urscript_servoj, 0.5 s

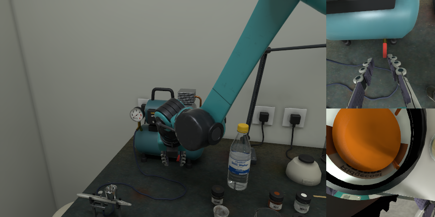R joints 0 24 103 0 90 0, 593 -177 362, 0 0 -100, 0 -100 0, 116. L joints 53 54 152 23 67 -46, 492 630 73, 52 9 -85, 20 -98 1, 37. Torso joints 224. Camera -148 483 490, 91 26 -33, 26 -96 -2
servoj([0.0003, 0.4123, 1.8045, 0.0001, 1.5693, -0.0004]) # right
rq_move(0) # right
servoj([0.9172, 0.9358, 2.6537, 0.3951, 1.1699, -0.7974]) # left
rq_move(174) # left
set_torso([0.224])

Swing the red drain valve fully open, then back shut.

servoj([0.0016, 0.4119, 1.8048, 0.0007, 1.5693, -0.0017]) # right
servoj([0.8729, 0.9134, 2.6999, 0.3717, 1.1459, -0.7464]) # left
rq_move(177) # left
